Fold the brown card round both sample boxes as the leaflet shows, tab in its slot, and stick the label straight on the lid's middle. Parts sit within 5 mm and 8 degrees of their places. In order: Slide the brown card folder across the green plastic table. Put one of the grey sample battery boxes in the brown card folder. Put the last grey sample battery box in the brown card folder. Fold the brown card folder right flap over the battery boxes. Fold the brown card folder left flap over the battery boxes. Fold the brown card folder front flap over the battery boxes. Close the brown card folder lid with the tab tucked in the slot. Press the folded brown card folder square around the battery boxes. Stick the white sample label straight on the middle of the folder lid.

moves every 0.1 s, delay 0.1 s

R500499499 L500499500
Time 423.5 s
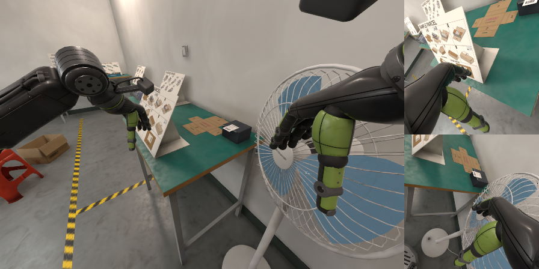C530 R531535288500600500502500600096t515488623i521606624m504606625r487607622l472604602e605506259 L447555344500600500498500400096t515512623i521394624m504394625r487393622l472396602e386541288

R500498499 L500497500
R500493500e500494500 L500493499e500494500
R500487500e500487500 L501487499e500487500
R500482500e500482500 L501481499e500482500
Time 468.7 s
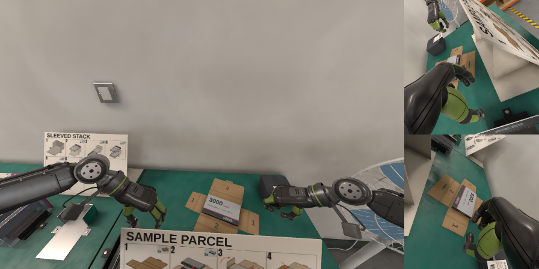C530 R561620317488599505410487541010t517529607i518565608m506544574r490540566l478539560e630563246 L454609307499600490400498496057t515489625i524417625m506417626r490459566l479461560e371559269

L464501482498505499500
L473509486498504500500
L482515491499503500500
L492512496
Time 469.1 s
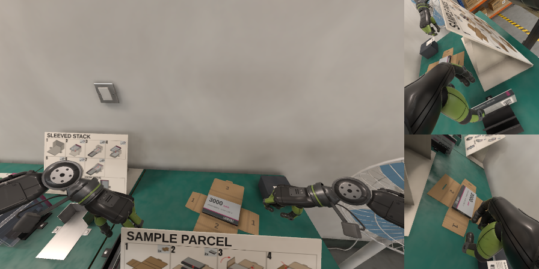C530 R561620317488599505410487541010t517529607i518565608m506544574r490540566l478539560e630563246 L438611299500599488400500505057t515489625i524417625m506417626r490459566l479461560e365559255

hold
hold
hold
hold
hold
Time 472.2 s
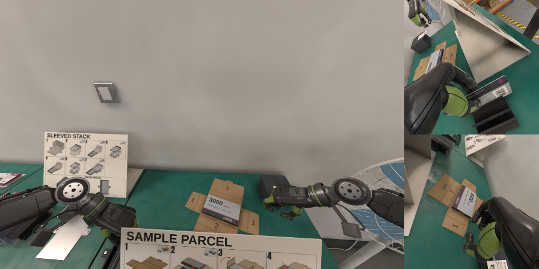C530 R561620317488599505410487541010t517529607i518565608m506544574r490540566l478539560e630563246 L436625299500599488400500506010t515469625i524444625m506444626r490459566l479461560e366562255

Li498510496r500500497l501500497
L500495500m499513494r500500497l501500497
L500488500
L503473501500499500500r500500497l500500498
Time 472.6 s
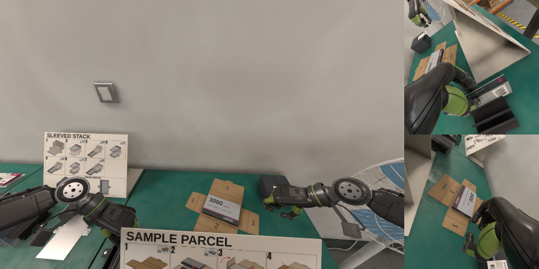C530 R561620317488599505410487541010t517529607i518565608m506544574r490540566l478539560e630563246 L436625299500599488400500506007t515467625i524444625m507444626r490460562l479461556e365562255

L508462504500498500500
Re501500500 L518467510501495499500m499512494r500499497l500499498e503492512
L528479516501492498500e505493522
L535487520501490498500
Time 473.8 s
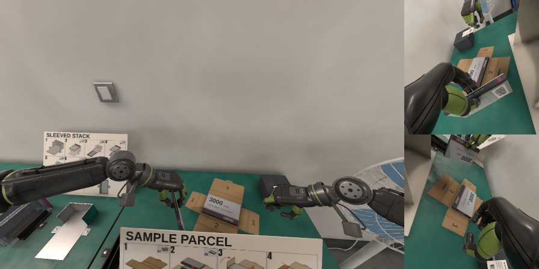C531 R561619317488599505410487541010t517529607i518565608m506544574r490540566l478539560e630563245 L477608323513599497407511464007t515467625i524444625m506445626r490458556l478458551e381556284

Re500499499 L546501520506475493500e531522529
L546502519505473493500
L547501518506472492500
L543503517506473493500
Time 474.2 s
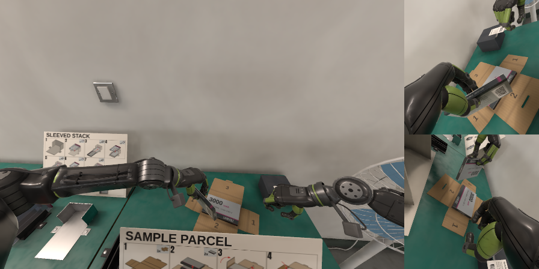C531 R561619317488599505410487541010t517529607i518565608m506544574r490540566l478539560e630563245 L494609331519598506423519439007t515467625i524444625m506445626r490458556l478458551e395563298

L538506515505476493500
L531509512505479494500
L525512509504483496500
L515516506502489497500e526517504
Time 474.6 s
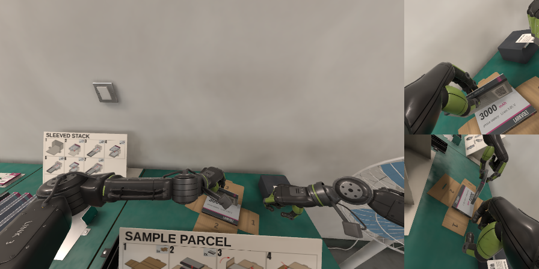C531 R561619317488599505410487541010t517529607i518565608m506544574r490540566l478539560e629563245 L514612340524595522456531416007t515467625i524444625m506445626r490458556l478458551e414576306

L505519502501495499500
L499514500
hold
hold
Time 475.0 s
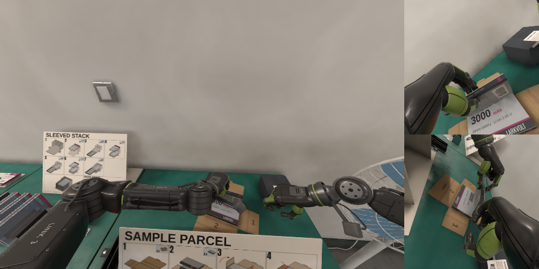C531 R561619317488599505410487541010t517529607i518565608m506544574r490540566l478539560e629563245 L518619342523594526465533412007t515467625i524444625m506445626r490458556l478458551e421582307

hold
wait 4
L498499499
hold
hold
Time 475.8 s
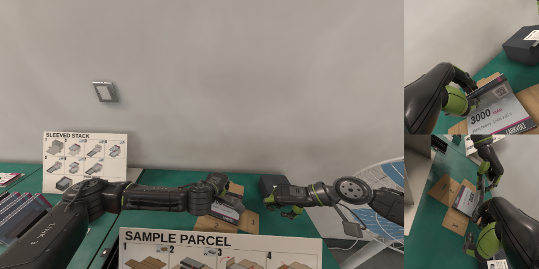C531 R561619317488599505410487541010t517529607i518565608m506544574r490540566l478539560e629563245 L518619342523594526465533412007t515467625i524444625m506445626r490458556l478458551e421582307

hold
L499502498502501501500
L500505497503502502500
L500504497502502502500
hold
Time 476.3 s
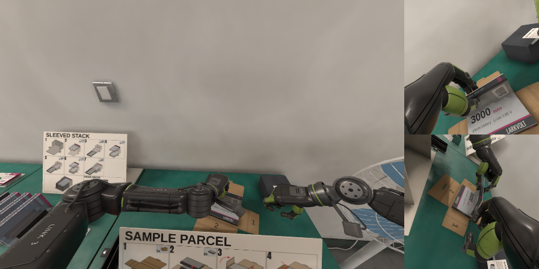C531 R561619317488599505410487541010t517529607i518565608m506544574r490540566l478539560e629563245 L518621341522593528463534414007t515467625i524444625m506445626r490458556l478458551e421583306

hold
L498498500499497498500t501483495i499507498m499509496
L497499500498494497500t500494499i500502500m500503499
L498500497498500498500t500501500i500499500m500499500
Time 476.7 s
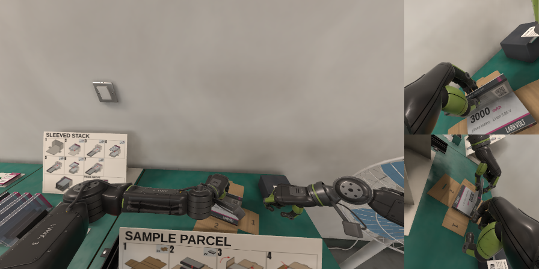C531 R561619317488599505410487541010t517529607i518565608m506544574r490540566l478539560e629563245 L518621341522594528462534414007t515467625i524444625m506445626r490458556l478458551e421583306

L498501494500509501500t500503500i500497500m500497500
L498502491502516503500t500505499i500495499m500495499
L498505488502520503500t500515499i500483500m500481499r500500503l500502504e484489498
L498507487503521502500t500522499i500477500m500475499r500501504l500501503e483489497
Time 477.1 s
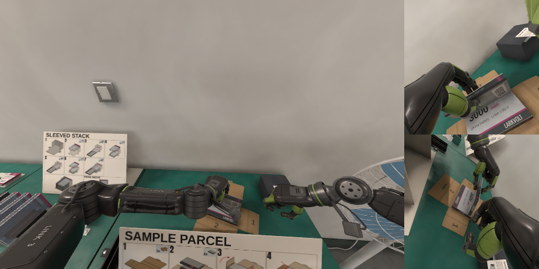C531 R561619317488599505410487541010t517529607i518565608m506544574r490540566l478539560e629563245 L517622339524594525455534417014t515470625i524441625m506441626r490458556l478458551e418583305

L498508487503521502500t500517500r500502507l501502506
L499510487503519502500i500490500r500500504l501501504
L500511488503517501500m500498500r500500504l500500503
L501512489503514500500r500500502l500500502
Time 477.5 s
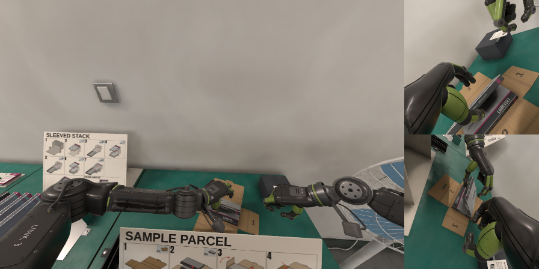C531 R561619317488599505410487541010t517529607i518565608m506544574r490540566l478539560e629563245 L517626334527594521431535436058t515491624i524418625m506417625r490459562l479461557e412579304

L501512490503510500500r500500502l500500502
L500512493502506499500r500500502
L499510495r500501501
L499508494r500501501
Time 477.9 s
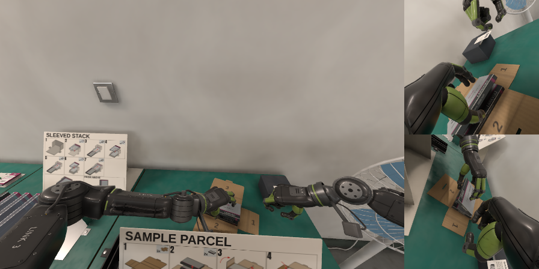C531 R561620317488599505410487541010t517529607i518565608m506544574r490540566l478539560e629563245 L518632330531593521422537449059t515492624i524417626m506417626r490459565l478461559e410581303

L499504493t500499500
L497501491t500498500
L496497491499500501500
L496493498494500510500
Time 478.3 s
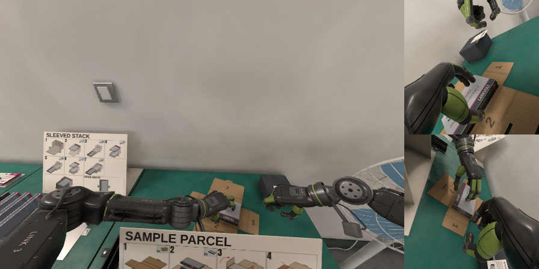C531 R561619317488599505410487541010t517529607i518565608m506544574r490540566l478539560e629563245 L518634328531593520422537450059t515491625i524417626m506417626r490460566l478461559e409584301

L496490506488500519500
L494488512487502521500
Re500500501 L489487513489505519500e525434514
L481486515491510514500
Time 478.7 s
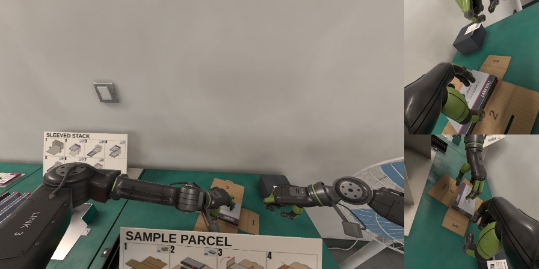C531 R561620317488599505410487541010t517529607i518565608m506544574r490540566l478539560e629563245 L515632329511599507416513447057t515490625i524417626m506417626r490460566l478461559e416565309

L474486517494513508500
L469486518497516502500
L467488518499519498500e471518491
Re500502499 L464488520499521495500e465541488
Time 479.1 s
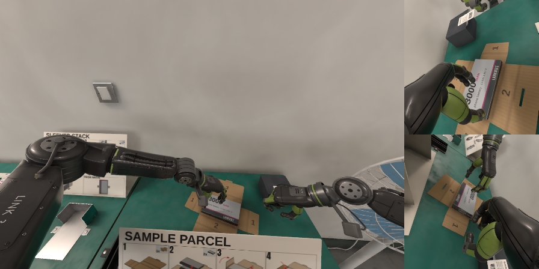C531 R561620317488599505410487541010t517529607i518565608m506544574r490540566l478539560e629563245 L505626336498600498407497463057t515490625i524417626m506417626r490460566l478461559e416549308

L459489521500524494500e469542486
L456488523501525493500
L457488523501525493500
L457488523501526493500
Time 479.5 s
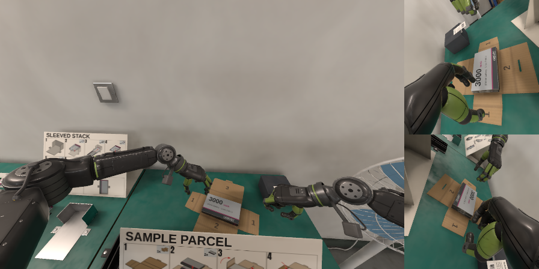C531 R561620317488599505410487541010t517529607i518565608m506544574r490540566l478539560e630563245 L489622345505600498400505495057t515490625i524417626m506417626r490460566l478461559e404564303

L459488523501525494500
L471491516501518496500
L487496506500508498500
hold
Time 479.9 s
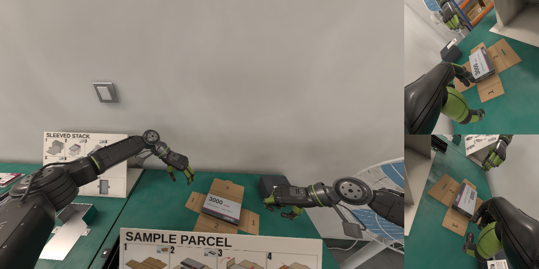C531 R561620317488599505410487541010t517529607i518565608m506544574r490540566l478539560e630563245 L473617355513599496405514527057t515490625i524417626m506417626r490460566l478461559e406569303

hold
hold
R499495499e500495501 L500495499e501494501
R499488499e500488501 L500488499e501486501
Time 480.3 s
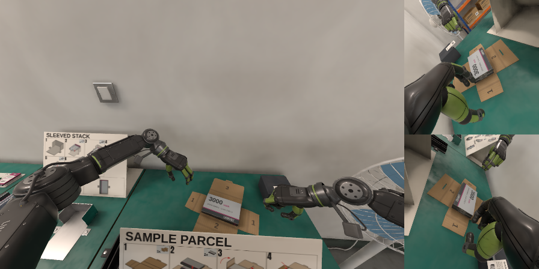C531 R561620317488599505410487541010t517529607i518565608m506544574r490540566l478539560e629563245 L472617355514599496405514529057t515490625i524417626m506417626r490460566l478461559e406569304

R499482499e500482501 L499482499e501481501
R499481499e500481501 L499481499e501481501
R499485499e500485501 L499485499e502485501
R499492499 L499492499
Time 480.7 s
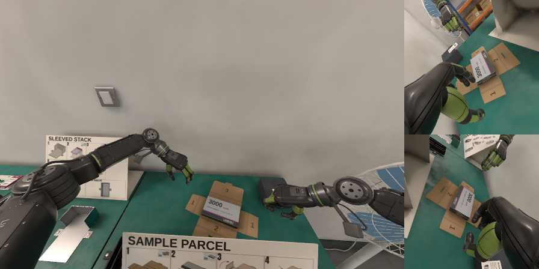C531 R561619317488599505410487541010t517529607i518565608m506544574r490540566l478539560e629561245 L472616355513599496405514529057t515490625i524417626m506417626r490460566l478461559e406566304

hold
hold
hold
hold
